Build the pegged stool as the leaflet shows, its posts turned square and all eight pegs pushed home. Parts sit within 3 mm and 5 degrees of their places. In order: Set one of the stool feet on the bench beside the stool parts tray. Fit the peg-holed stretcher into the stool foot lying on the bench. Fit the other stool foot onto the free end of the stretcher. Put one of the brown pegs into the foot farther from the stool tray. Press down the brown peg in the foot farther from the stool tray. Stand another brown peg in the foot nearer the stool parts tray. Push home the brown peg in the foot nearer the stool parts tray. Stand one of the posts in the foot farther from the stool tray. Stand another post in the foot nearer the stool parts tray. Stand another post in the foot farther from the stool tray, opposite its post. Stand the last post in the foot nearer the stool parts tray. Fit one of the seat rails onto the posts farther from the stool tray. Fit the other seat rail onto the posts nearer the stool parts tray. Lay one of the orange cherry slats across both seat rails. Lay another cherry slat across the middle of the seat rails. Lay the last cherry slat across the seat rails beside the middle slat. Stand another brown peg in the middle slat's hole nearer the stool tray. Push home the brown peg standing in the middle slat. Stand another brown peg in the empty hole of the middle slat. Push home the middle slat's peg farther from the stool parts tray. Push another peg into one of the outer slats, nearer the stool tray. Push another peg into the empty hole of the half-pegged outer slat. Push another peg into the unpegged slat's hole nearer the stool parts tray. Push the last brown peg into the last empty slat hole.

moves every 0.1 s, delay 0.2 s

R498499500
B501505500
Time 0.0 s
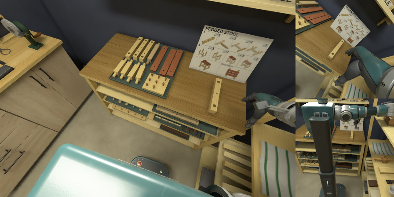C560 R599610300500600501532499595096t515488623i521606624m504606625r487607622l472604602e619544199 E518560

B504517500
B508533500
B511547500
B513555500
B512556500
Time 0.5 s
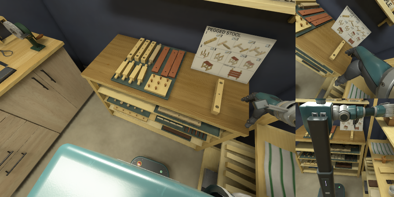C560 R598610300500600501532499595096t515488623i521606624m504606625r487607622l472604602e619545200 E518560

B511548500
R503501497 B507534500
B504516500
B504503499
B511498497
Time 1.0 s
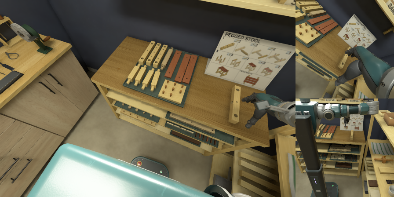C560 R600610299500600500532499595096t515488623i521606624m504606625r487607622l472604602e622544197 E518560

B521499495
B531502493
B540504492
B547505490
B552505488
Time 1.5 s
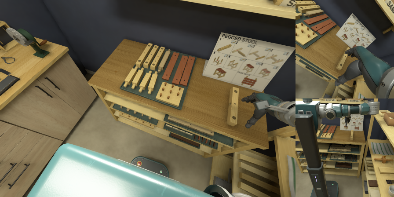C560 R599610300500600501532499595096t515488623i521606624m504606625r487607622l472604602e618544199 E518560

B555505487
B557505486
B557504486
B554504487
B550504489
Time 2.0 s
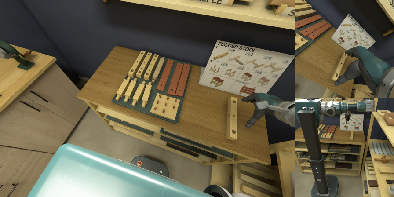C560 R599610300500600501532499595096t515488623i521606624m504606625r487607622l472604602e618544197 E518560

B544504490
B538503491
B529502493
B520501495
B510501497
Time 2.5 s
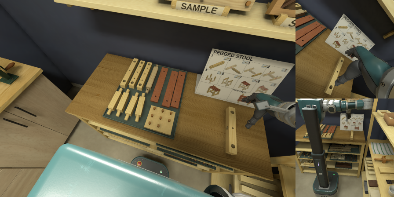C560 R599610299500600501532499595096t515488623i521606624m504606625r487607622l472604602e618543197 E518560

hold
hold
hold
hold
hold
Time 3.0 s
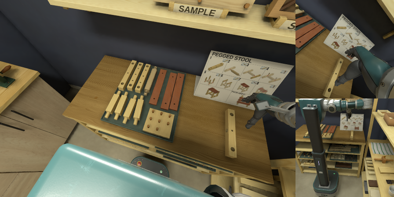C560 R599610299500600501532499595096t515488623i521606624m504606625r487607622l472604602e619543199 E518560

hold
hold
hold
R498496511499497500500t500501500i500499500m500499500r500499500l500499500
R497493524499494500500t500506501i500494501m500493500r500493500l500495503
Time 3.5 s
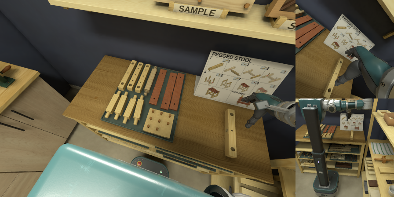C560 R599610299500600501532499595096t515488623i521606624m504606625r487607622l472604602e619544199 E518560

R497491538498490500500t500511501i500489501m500488500r500488500l500492504
R498491544498486499500t500515501i500486501m500488500r500488500
R499495542498482499500t500513500i500488500m500488500r500488500l501493503
R501502533499480498500t500512500i500489500m500488500r500488500l501494503
R504509521500479497500t500513500i500489500m500488500r500488500l500490503
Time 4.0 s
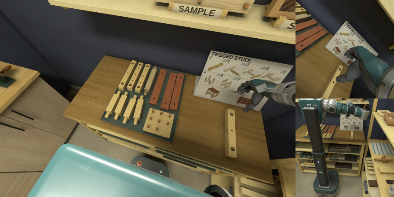C560 R599607314500600498516502599077t515501624i521592626m504594625r488594622l472596606e619571211 E518560

R507513512501480498500t500512500i500488500m500488500r500488500l500486502
R509517506501480498500t500506500i500498500m500499500r500495500l500491500
R509520502501480498500t501519497i500491499m500496499r500495500l500493499
R509522498502480498500t500501500i500497500m500496500l500504499
R510524495502480498500t500508499i500493499m500495499l500499500
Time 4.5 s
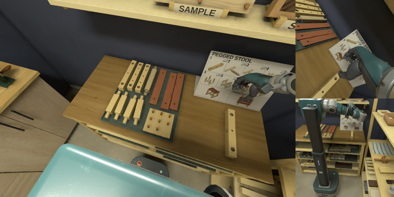C560 R602613323504600498481503598048t515517624i521579626m504580625r488578622l473580610e617580221 E518560

R512526491502480498500t499493501i500501500m500497500l500498500
R512527489502480498500
R512528487502480498500
R512529486503480498500
R512530485503480498500
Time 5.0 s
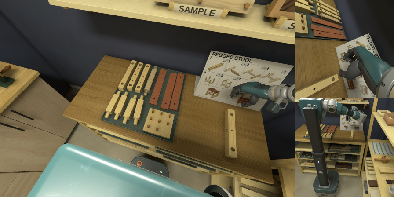C560 R609626320507600503449501586040t515520624i521575625m504575625r488576622l473578609e617581218 E518560

R513530485503480498500
R513530484502480498500
R513530484502480498500
R513529485502480498500
R513529485502480498500
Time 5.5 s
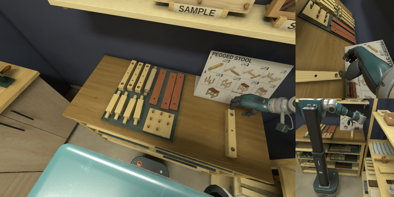C560 R615641313507599510423499564042t514519624i521575625m504575625r488576622l473578609e615585216 E518560

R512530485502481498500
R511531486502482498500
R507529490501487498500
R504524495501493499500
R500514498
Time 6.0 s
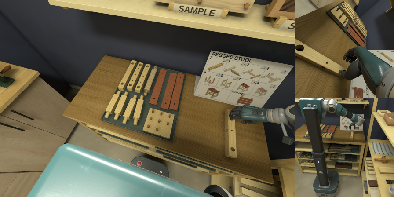C560 R622657307506599516407499535042t514519624i521575625m504575625r488576622l473578609e612592220 E518560

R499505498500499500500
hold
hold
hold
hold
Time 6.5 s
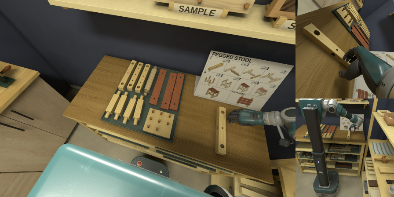C560 R623662306505598517405499532042t514519624i521575625m504575625r488576622l473578609e611595222 E518560

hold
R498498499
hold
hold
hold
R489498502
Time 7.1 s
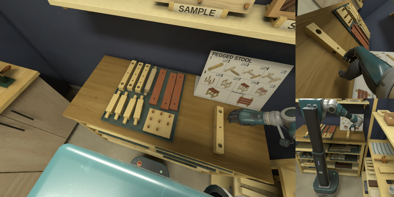C560 R623661306505598517405500532042t514519624i521575625m504575625r488576622l473578609e611594222 E518560

R479498505
R468498509501499500500e500500498
R465497510e499502500
R469497509501499500500e498503501
R476498507
R486499503
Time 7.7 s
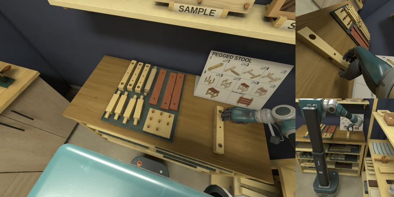C560 R612661309505598517405500531042t514519624i521575625m504575625r488576622l473578609e611595221 E518560

hold
hold
hold
hold
hold
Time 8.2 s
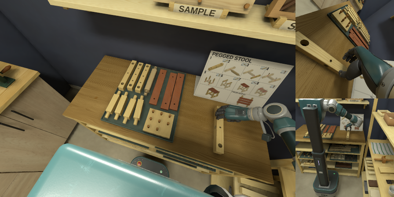C560 R606661311505598518405499531042t514519624i521575625m504575625r488576622l473578609e610596221 E518560

R500507499
R500514499
R500517499
R499515499
R499512499
R499510499
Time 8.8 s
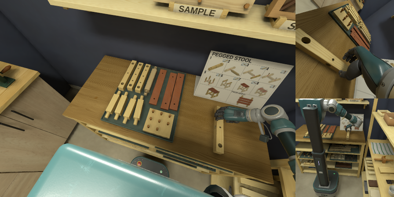C560 R607665311505598518405499531042t514519624i521575625m504575625r488576622l473578609e609598222 E518560

R499509500
R499509499
hold
R498502499
hold
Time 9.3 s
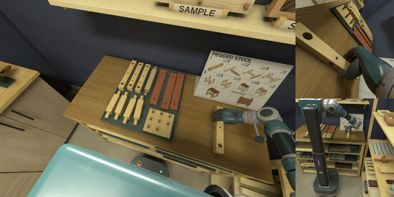C560 R607671311505598518405499531042t514519624i521575625m504575625r488576622l473578609e607600223 E518560

Rt501505500i500496500m500496500r500495500l500496500
R499499499
Ri500496500m500496500r500495500l500496500
Rt500499500i500499500m500499500r500495500l500496500
Rt501515497i500493499m500497499r500498499l500495500
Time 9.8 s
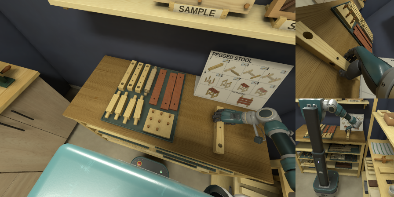C560 R607672311505598518405499531037t515521624i521573625m504573625r488573622l472575609e607601223 E518560

Rt502531490i500486496m500493498r500496499
Rt504541483i499479493m500490496r500493498l500498500
Rt504539484m500489496r501493498
Ri499477493m500488496l500499500
Rt503538484
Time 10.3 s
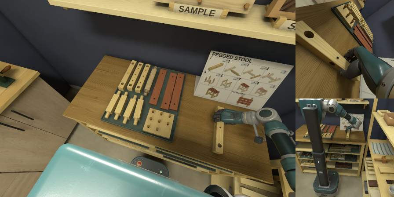C560 R607672311505598518405499531032t516524624i521571625m504572625r487571622l472570609e607601223 E518560

hold
Rr500494499l500499500
hold
R499497500
R499489500
R499479500
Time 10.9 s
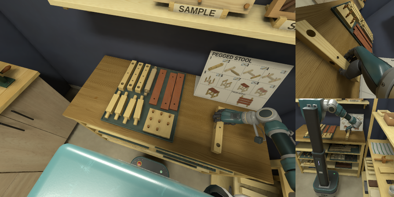C560 R607672311505598518405499531032t517525624i520572625m503571625r487570622l472568609e607601223 E518560

R499471499
R501467498t501538484m501488497
R511470496500502500500
R520476494500503500500
R525487493500503499500
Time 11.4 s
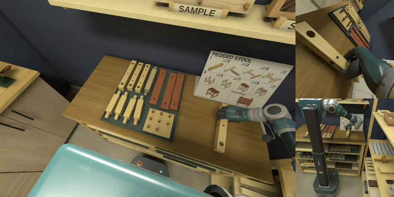C560 R608660310505598518405499531032t517525624i520572625m503571625r487570622l472568609e609596221 E518560

R521494494501502499500
R512498496
R504498498500501500500
Rt500538484
R498499499
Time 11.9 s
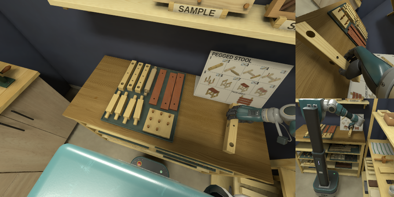C560 R617656308507598519406500534032t517525624i520572625m503571625r487570622l472568609e611592219 E518560

hold
B500503500
B500514500
B501529500
B501545500
R494497501 B502557500
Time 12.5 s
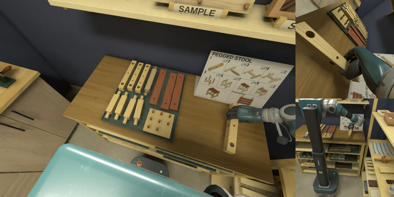C560 R617656308506598518406500535032t516525624i520571625m503571625r487570622l472568609e610592219 E518560

Rt499538484m501488496 B502564500
B502566500
B501562500
B501554499
B501542499
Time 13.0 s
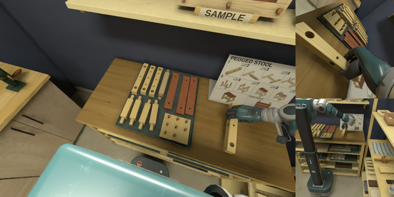C560 R617655308507598518406500535032t515524624i520571625m504571625r487570622l472568609e612592219 E518560

B501527500
B501511500
hold
hold
hold
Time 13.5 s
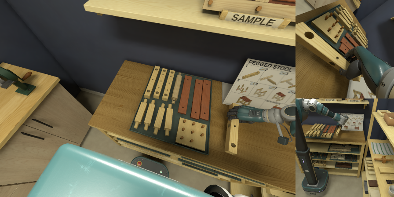C560 R619655308507598518406500535032t515524624i520571625m504571625r487570622l472568609e614592218 E518560

hold
hold
hold
hold
hold
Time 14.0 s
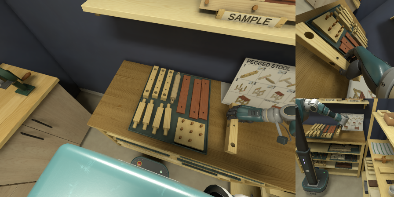C560 R617656308507598518406500535032t515524624i520571625m504571625r487571622l472568609e612592219 E518560

hold
hold
R490499500499499500500
R482500501
R475503502499498500500
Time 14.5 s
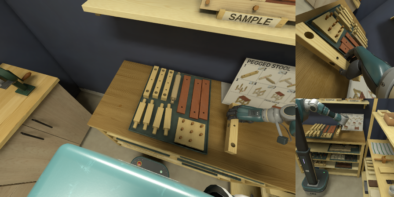C560 R617656308507598518406500535032t515524624i520571625m504571625r487571622l472568609e612592219 E518560

R474505502499497500500
R479508502
R488510501499499501500
R495507500
hold
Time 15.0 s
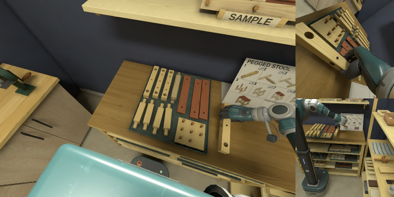C560 R608658309506598517405500531032t515524624i520571625m504571625r487571622l472568609e611595219 E518560

hold
hold
R499499499
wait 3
R498506499499499500500
R497514498498497500500
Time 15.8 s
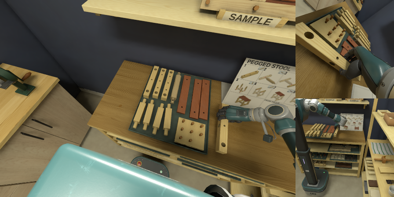C560 R607660309505599516405500531032t515524624i520571625m504571625r487571622l472568609e610596220 E518560

R497521498497496500500
R497521499498497500500
R498518499498498500500
R498513499
R499508499
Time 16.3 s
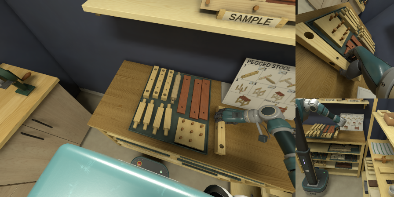C560 R606669309504599514404500527032t515524624i520571625m504571625r487571622l472568609e608599223 E518560

R499506499
R499503499
hold
hold
R499501499
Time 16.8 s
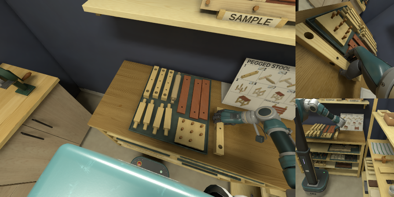C560 R606672309504599513404500527032t514524624i520571625m504571625r487570622l472568609e607601225 E518560

R499499499500500500500t500530490i500483496m501491497r501495499
Rt500511498i500494499m500497499r500498500
R498499499t500499500i500501500m500501500r500501500l500501500
Rm500501500r500501500l500502500
Rt500499499i500502500m500502500r500502500l500503500
Rt500499500i500502500m500502500r500503500l500503500
Rt500495500i500506500m500505500r500505500l500507500
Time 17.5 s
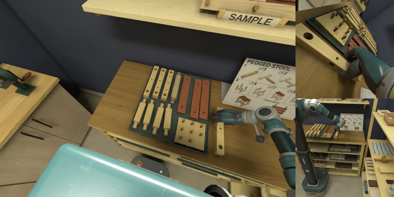C560 R606672309504599514404500527036t515522624i520572625m504572625r487572622l472569609e606601225 E518560

Rt500494500l500508500
Rt500497500i500502500m500502500r500502500
Ri500499500m500499500
R499497499i500498500
R499490499t501501500
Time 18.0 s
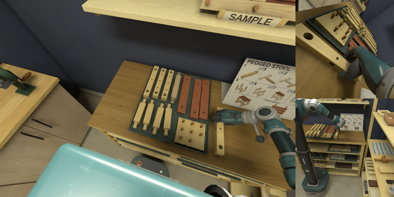C560 R606672309504599513404500527046t514516624i520578625m504577625r487577622l472578609e606601225 E518560

R498480500
R497472502
R494468506
R484474517502501499500
R473484529503501499500
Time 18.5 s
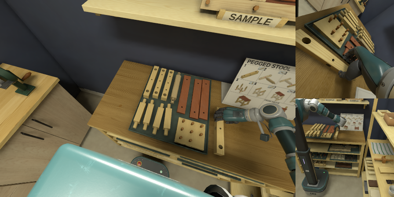C560 R606663310504599513404500527044t515517624i520576625m504576625r487577622l472579609e608599223 E518560

R465493537504501499500
R463496541504501499500e490511528
R462498541505501499500
R463498540505501499500
R463498540505501499500
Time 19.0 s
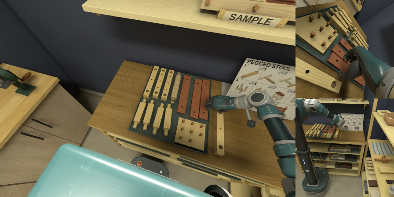C560 R592657326506598518404500528044t515517624i520576625m504576625r487577622l472579609e606601231 E518560

R463498540504501498500
R463499540504501498500
R463498540504501499500
R463498540504501499500
R463498540504500499500
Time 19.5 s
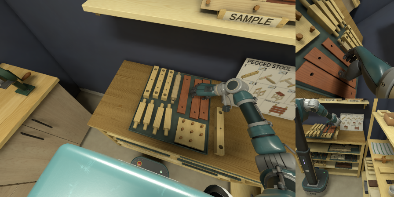C560 R575657347509596525405501530044t515517624i520576625m504576625r487577622l472579609e598606247 E518560

R463498540504500499500
R464498540504500499500
R465500538504500499500
R469504533504500499500
R478510523
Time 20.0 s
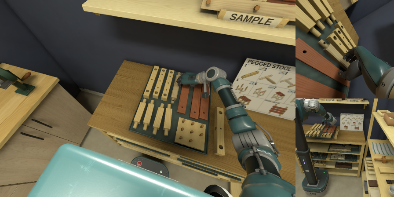C560 R557656367510595530405500531044t515517624i520576625m504576625r487577622l472579609e586607265 E518560

R488513512502500499500
R495510503
hold
hold
hold
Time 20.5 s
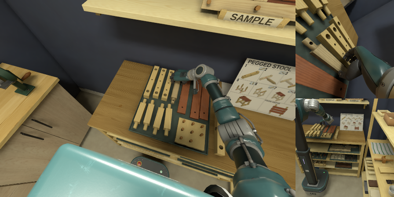C560 R550661376511594533405500531044t515517624i520576625m504576625r487577622l472579609e576607274 E518560

hold
R498507498t500503500i501499500r500498500l500498500
R498513496500500501500t501512498i500494499m500497499
R498515495t500504500i500498500m500499500
R499511497t501513498i500493499m500496500
R499509499t499494501i500502501m500500501
